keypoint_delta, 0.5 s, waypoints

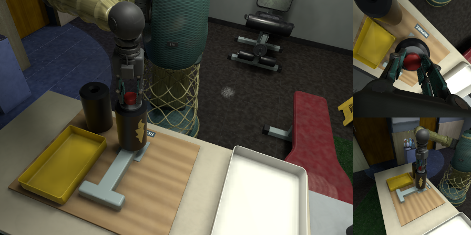R -96 493 575, 0 100 0, 100 0 5, 39. Camera 778, 7 71 70, 100 -9 0

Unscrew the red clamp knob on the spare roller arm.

R499500500496501470502501531
